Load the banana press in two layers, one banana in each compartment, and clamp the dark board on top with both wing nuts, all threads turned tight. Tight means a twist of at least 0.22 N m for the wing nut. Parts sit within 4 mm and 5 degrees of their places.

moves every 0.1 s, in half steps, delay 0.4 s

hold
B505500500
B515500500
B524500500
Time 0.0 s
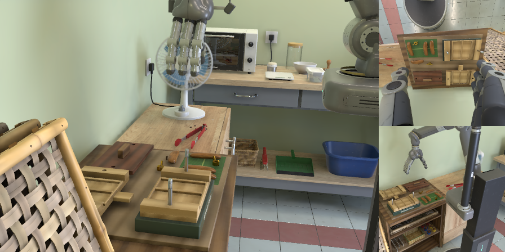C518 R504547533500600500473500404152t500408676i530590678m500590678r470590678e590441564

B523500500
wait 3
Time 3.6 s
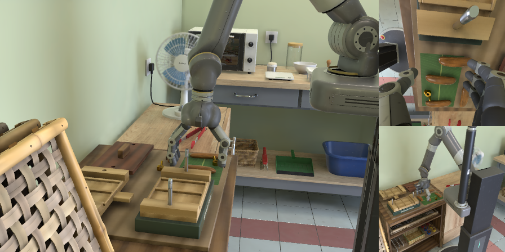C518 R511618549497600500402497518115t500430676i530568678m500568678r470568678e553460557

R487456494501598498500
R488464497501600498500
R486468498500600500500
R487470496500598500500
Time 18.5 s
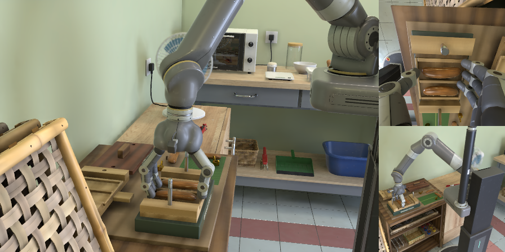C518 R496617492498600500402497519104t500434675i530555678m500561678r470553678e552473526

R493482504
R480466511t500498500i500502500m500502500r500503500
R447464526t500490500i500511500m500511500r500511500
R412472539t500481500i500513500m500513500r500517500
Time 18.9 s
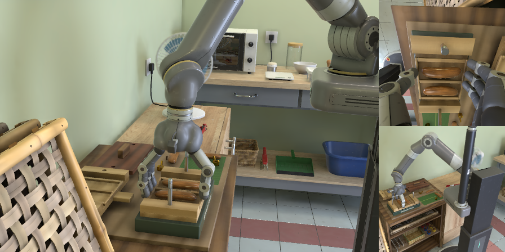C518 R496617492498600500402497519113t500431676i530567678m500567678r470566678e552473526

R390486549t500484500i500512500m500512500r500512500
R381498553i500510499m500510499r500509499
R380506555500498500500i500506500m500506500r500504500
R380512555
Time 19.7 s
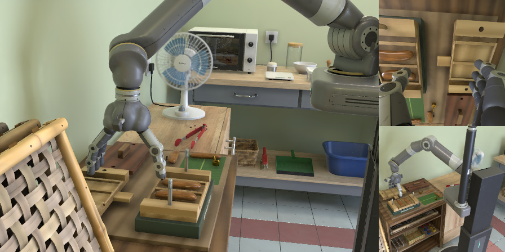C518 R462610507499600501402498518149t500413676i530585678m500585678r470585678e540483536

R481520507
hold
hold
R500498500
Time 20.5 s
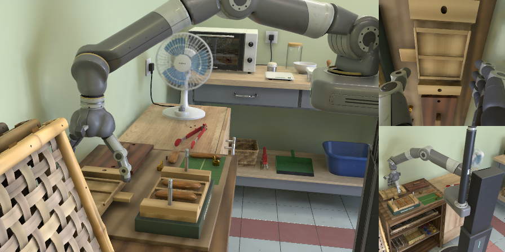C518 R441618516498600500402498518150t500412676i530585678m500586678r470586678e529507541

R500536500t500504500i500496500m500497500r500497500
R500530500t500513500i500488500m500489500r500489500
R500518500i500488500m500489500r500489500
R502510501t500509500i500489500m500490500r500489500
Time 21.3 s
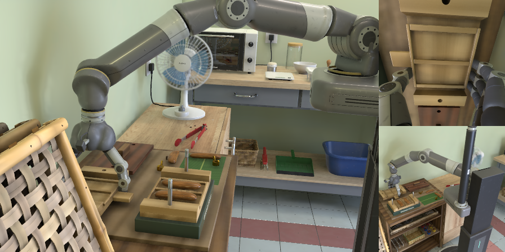C518 R442627516498600500402498519132t500421676i530575678m500576679r470576679e527513541

Rt500531503i500483502m500485502r500484502
Rt500530502i500479501m500482501r500481501
Rt500532501m500482501
hold
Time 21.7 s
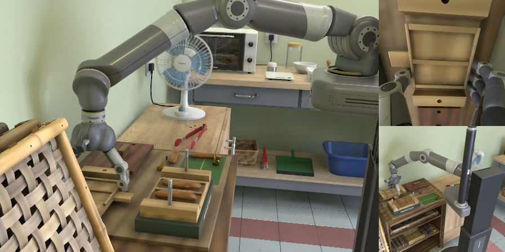C518 R442627516498600500402498519130t500420677i530573678m500573679r470573678e527513541

Ri500481501
hold
hold
hold
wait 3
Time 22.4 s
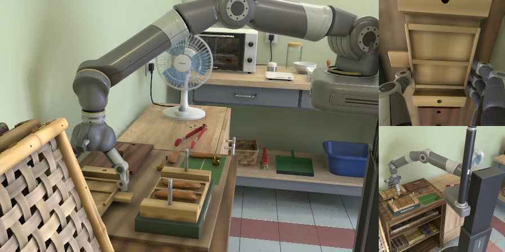C518 R442627516498600500402498518126t500422676i530571678m500571679r470571678e527513541

R502478501
R506458500
R526434495
R552420492
R576416489
R595426488
R606438487
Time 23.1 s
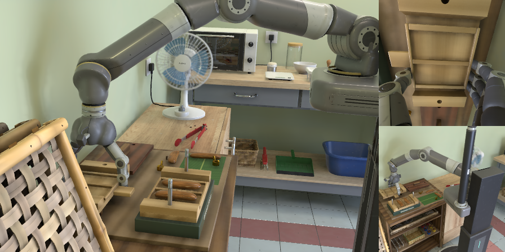C518 R442623516498600500402498518126t500422676i530571678m500571679r470571678e528509541

R611444484
R613450483
R613456483
R608466485
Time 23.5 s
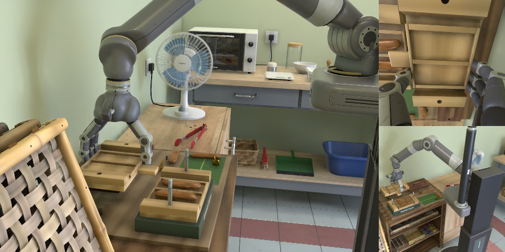C518 R457607514497600500402497518126t500422676i530571678m500571679r470571678e538484541

R598476487
R569494491
R542510493
R518518497
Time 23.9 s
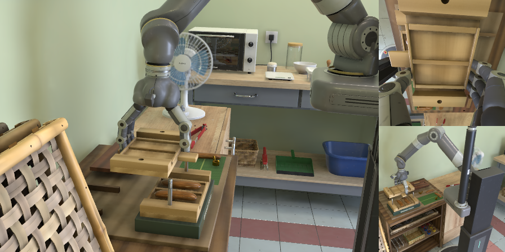C518 R485595510497600500402497518126t500422676i530571678m500571679r470571678e554464540

R504518499
R502510501
hold
R500498500498500499500
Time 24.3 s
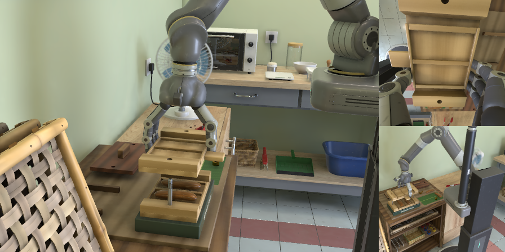C518 R498595508498600501402497519126t500422676i530571678m500571679r470571678e562456540

hold
hold
R500502500498500499500
R502506501496500501500
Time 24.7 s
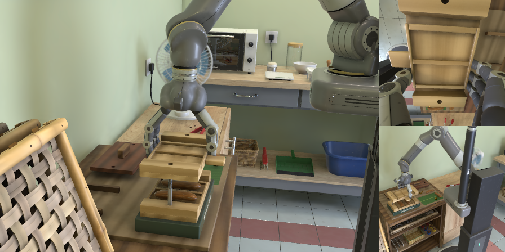C518 R498597508498600501402498518126t500422676i530571678m500571679r470571678e561457539

R500508500
R499506502
R499506502
R502504501
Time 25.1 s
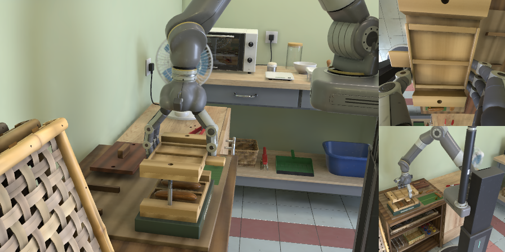C518 R498598508499600500402499518126t500422676i530571678m500571679r470571678e561458540

R502504501
R500504500
R500504500
hold
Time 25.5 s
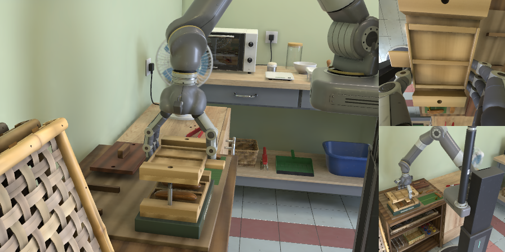C518 R498600508498600499402498518126t500422676i530571678m500571679r470571678e560458540

R501498502
hold
hold
hold
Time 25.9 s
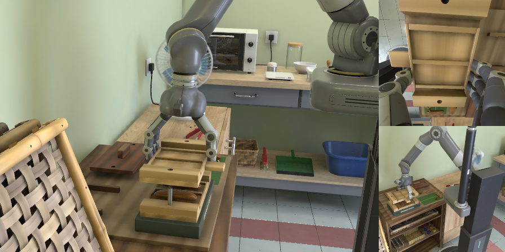C518 R498601508498600499402498519126t500422676i530571678m500571679r470571678e559459539

R500516500
R501536498
R501548498
R500548500
R502540501
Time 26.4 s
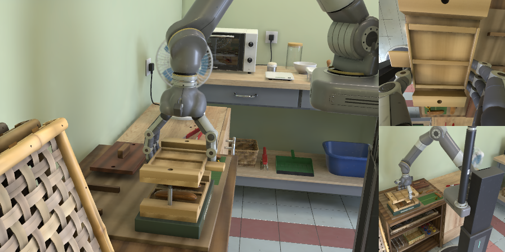C518 R498601508498600499402498519126t500422676i530571678m500571679r470571678e559459540

R502530501t500524502i500486501m500488501r500487501
R500516500t500508502i500495501m500496501r500496501
Rt500499500i500501500m500501500r500501500
R502500501500502500500t500498500i500502500m500502500r500502500
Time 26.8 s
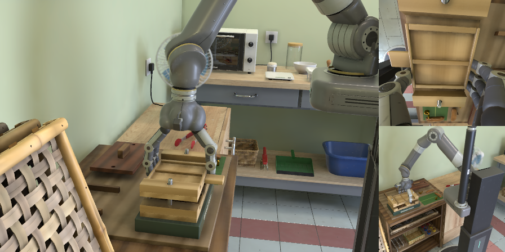C518 R498611508498600499402499519126t500422676i530571678m500571679r470571678e554464537

Rt500498500i500503500m500503500r500503500
Rt500497500i500504500m500504500r500504500
Rt500491500i500511500m500510500r500511500
Rt500494500m500509500
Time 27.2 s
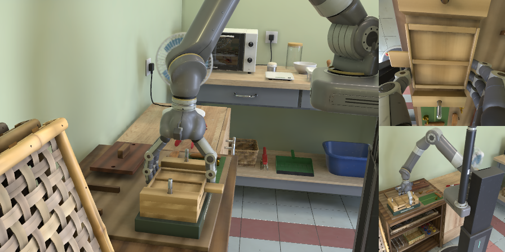C518 R498615508498600499402498519129t500421676i530572678m500572679r470572678e552467536

R500500500t500497500r500506500
hold
hold
R499480502
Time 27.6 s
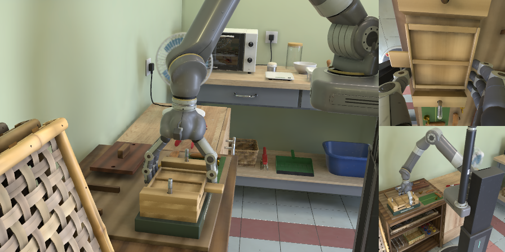C518 R498616508498600499402498519139t500416676i530578678m500578679r470578678e552467536

R501458504
R504432516500498500500
R509420534t500505500i500496500m500497500r500496500
R516434567500498500500t500513500i500488500m500489500r500488500
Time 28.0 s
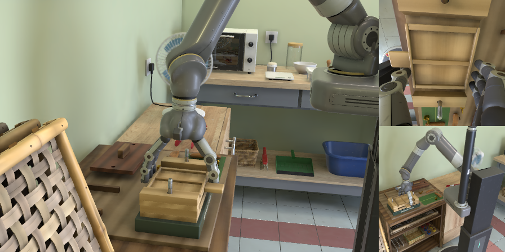C518 R499615508498600499402498519148t500413676i530585678m500584678r470585678e552467536

R524460598i500488500m500489500r500488500
R525488615501496498500t500509500i500489500m500490500r500489500
R526510620t500506500i500496500m500497500r500496500
R528524618502496499500t500505500i500496500m500496500r500496500
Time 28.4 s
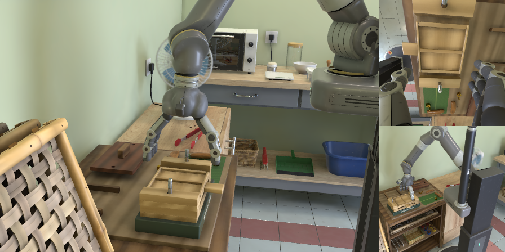C518 R500600513497600499402498518143t500416676i530582678m500582679r470582678e559458541

R528530618t500497500i500499500m500499500r500499500
R527536616502496501500t500507502i500492501m500493501r500492501
R527542616t500501500i500499500m500501500r500499500
R527544614502498501500t500511500i500494500m500495500r500494500
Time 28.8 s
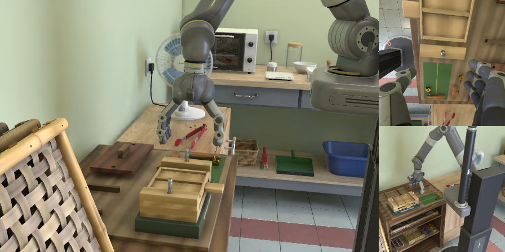C518 R505599539498600499401498516121t500427676i530570678m500571679r470570678e565451554

R526546612502496501500t500500498i500502499m500501499r500503499
R524548603t500504500i500499500m500498500r500499500
R523548594501498498500t500496499i500504500m500502499r500504500
R516540567r500502500
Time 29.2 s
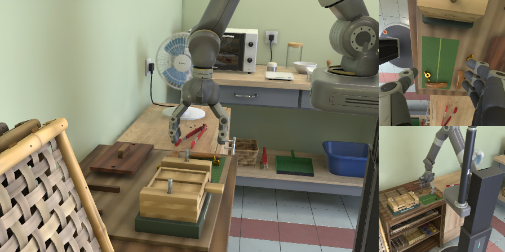C518 R511606561497600499401497513115t500430677i530566679m500568679r470565679e563452566

R509530540502498501500i500502500
R504516516
hold
hold
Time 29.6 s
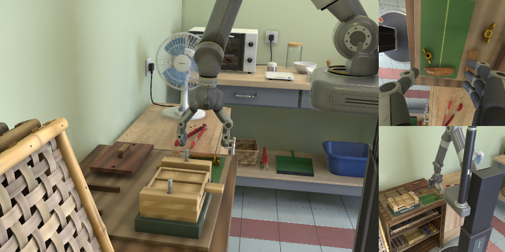C518 R517618586498600499401498511112t500432676i530567678m500567678r470567678e558457581

R500512500
R502526501
R502534501
R500536500t500506500i500497500m500495500r500496500
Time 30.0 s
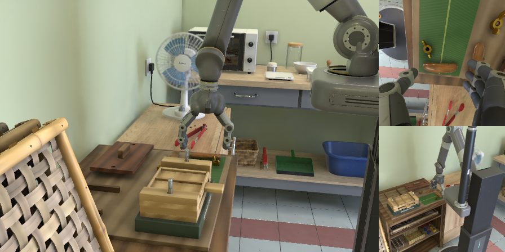C518 R518621589498600500401498510115t500430676i530568678m500568678r470568678e555460584

R500528500t500513500i500489500m500487500r500488500
R500520500i500489500m500487500
Rt500505500i500490500m500494500r500495500
R501504498501500502500t500494501i500496500m500500501r500496500
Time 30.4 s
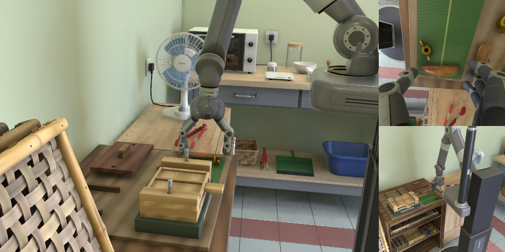C518 R518626590498600500401498510115t500430676i530568678m500568678r470568678e552463584

Rt500498501i500501500m500497501r500499500
Rt500505501i500499500m500494501r500496500
Rt500513500i500495500m500491500r500494500
R502504501t500513500m500491500r500494500
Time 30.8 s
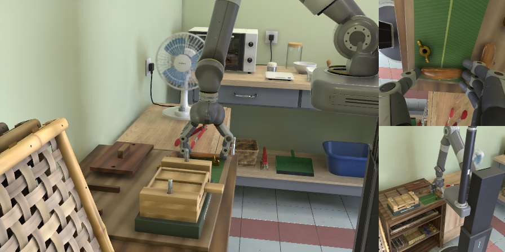C518 R518630590498600500401498510099t500438676i530556678m500560678r470557678e549467585

Rt500517499i500491499m500486499r500491499
Ri500492499m500485499r500492499
Rm500484500
Rt500512500m500486500
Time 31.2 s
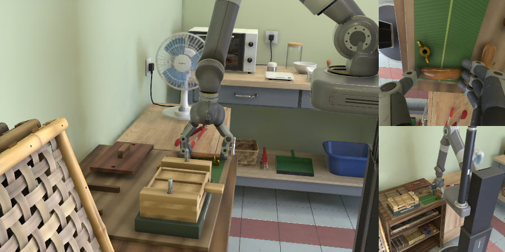C518 R518630589498600501401498510099t500437676i530555678m500559678r470554678e549467584

R498500499t500507501i500501501m500488500r500501501
R498482499t500504501i500503501m500489500r500503501
R497458497t500503501m500490500
R497428482t500502500i500503500m500491500r500502500
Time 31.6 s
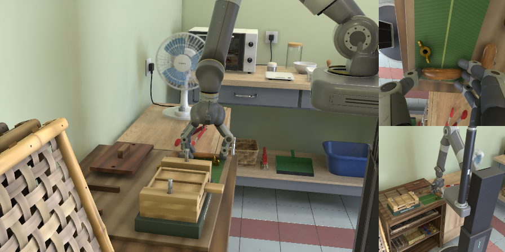C518 R518630589498600501401498510094t500441675i530545677m500558678r470544677e549467584

R494406463r500502500
R485408435500502500500m500492500
R480422409t500503500m500493500
R477438391499502498500i500501500r500501500
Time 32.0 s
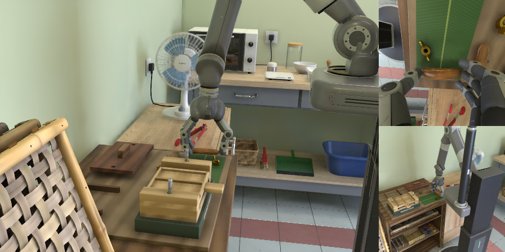C518 R517624589497600501401497510095t500439676i530548678m500557678r470547678e552463583

R475450385499504498500
R474462382t500503500r500501500
R472470380500502500500e504500449
R472478375500504500500
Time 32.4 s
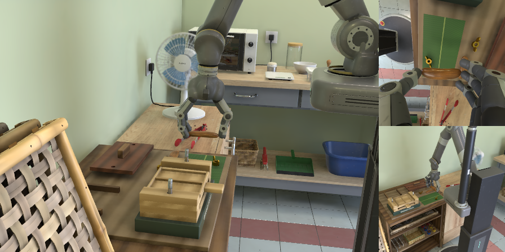C518 R514605573497600501401496511095t500438676i530549678m500557678r470548678e564451573

R473482376
R473488376498502499500
R472492375498502499500
R472498375498504501500
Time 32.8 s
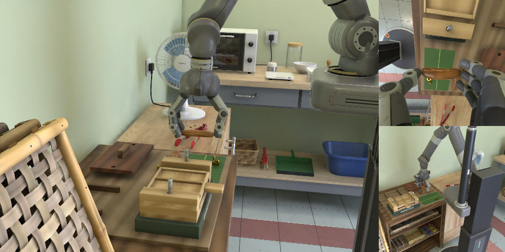C518 R509598550497600501401497513096t500438676i530550678m500557678r470548678e568448560

R473504376499504502500
R476512383
R478520396498502499500
R484530433
